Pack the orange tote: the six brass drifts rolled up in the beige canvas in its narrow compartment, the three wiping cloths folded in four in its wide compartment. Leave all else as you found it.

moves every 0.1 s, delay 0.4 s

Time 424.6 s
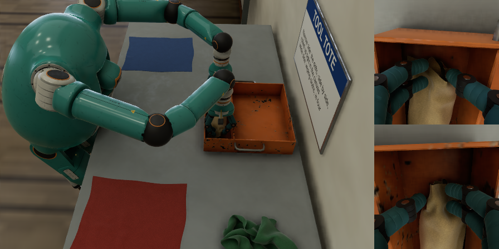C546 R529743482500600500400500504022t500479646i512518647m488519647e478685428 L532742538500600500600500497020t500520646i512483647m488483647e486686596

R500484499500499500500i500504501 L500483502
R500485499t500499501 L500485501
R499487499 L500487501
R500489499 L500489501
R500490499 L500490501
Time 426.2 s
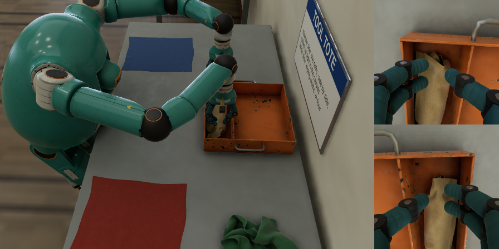C546 R529726480500600500400500503017t500482645i512517647m488516646e478677426 L532726540500600500600500497018t500518646i512483647m488483647e486678599

R504505518506500503500t500505500i500495500m500495500 L504505482495501504500t500494500i500506500m500506500
R504508517505500502500t500505500i500495500m500495500 L504507483495501502500t500498499i500502499m500502499
R504510515503500501500i500496500m500495500 L503510484497500501500t500491496i500508497m500507497
R503512514t500503499i500497499m500498499 L502514487498500501500t500481490i500515493m500515493
R503514511501500500500t500512494i500490496m500491496 L502516488t500473483i500522488m500521489
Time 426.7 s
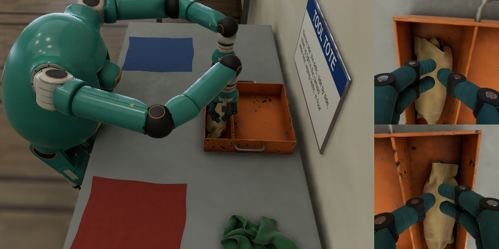C546 R530728486495600508400495503002t500491645i512509647m488510646e479678430 L533728533495600492600505496000t500508646i512492647m488492647e487679594

R502516508t500522487i500482491m500483491 L502516492500500500500t500480487i500517491m500516491
R502515505t500524485i500480489m500481490 L501515495t500488493i500510495m500510495
R501513503t500516491i500486493m500487494 L500513497t500495497i500505498m500505498
R500511500t500508495i500493496m500494497 L500512499t500500499i500501500m500500501
R500509499t500502499i500498499m500499500 L501509501t500502500i500499500m500498500
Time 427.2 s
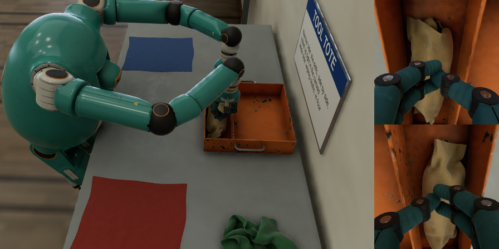C546 R532734494494599513400493503000t500497644i512504646m488504645e481682436 L534735526492599488600507495000t500501643i512498645m488498645e488683588

R500506500t500498501i500501501m500502501 L501507501i500499500m500499500
R500503501t500499500i500501500
R500501500 L500501500
Rt500505497i500496498m500496498
Rt500516491i500487494m500488494
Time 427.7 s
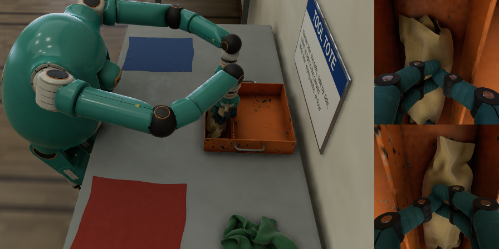C546 R532740495494599513400493503000t500497644i512503646m488504646e481686437 L535741525492599488600507495000t500504644i512496646m488496646e488686586

Rt500525483i500479488m500480488
R498502500t500525483i500479488m500480489 L498502500
R497504500t500523484i500480488m500481489 L496503500
R497504500
Ri500481489
R500500500
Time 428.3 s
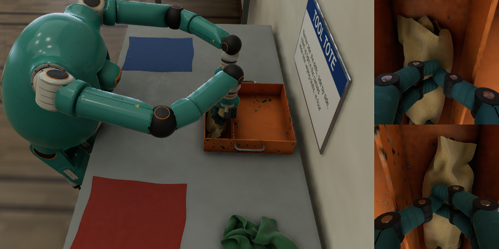C546 R532741495494599513400493503000t500499643i512503645m488503645e481686437 L535741525493599488600507495000t500504644i512496646m488496646e488687586

hold
hold
R500502500 L500501500
R500503500 L500503500
hold
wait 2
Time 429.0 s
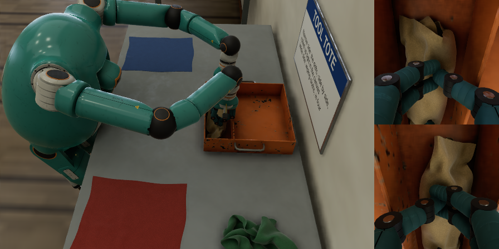C546 R531742495494599513400493503000t500502642i512500644m488501644e480687437 L534742525493599488600507495000t500504644i512496646m488496646e487687587

R500502500
R500503500
hold
hold
hold
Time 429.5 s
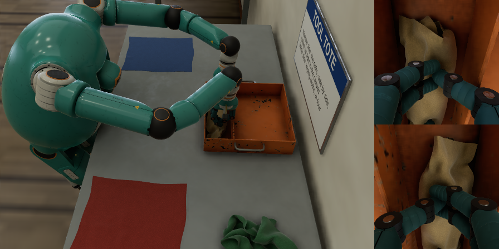C546 R531743495494599513400493503000t500502642i512500644m488501644e480687437 L534743525493599488600507495000t500504644i512496646m488496646e487687587

R500502500
R500503500 Lm500501500
Lt500499500i500501500
Lt500489495i500509496m500509496
Lt500479487i500517490m500517491
Lt500474482i500522487m500521487
Lt500476483i500521488m500520488
L500501500t500477485m500519489
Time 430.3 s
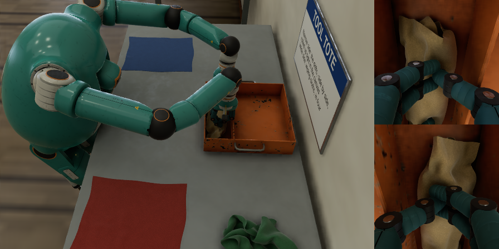C546 R531744495494599513400494503000t500502642i512500644m488501644e480688437 L534743525493599488600507495000t500504644i512496646m488496646e487687587

L500502500t500479486
L500502500
hold
Lt500479485
hold
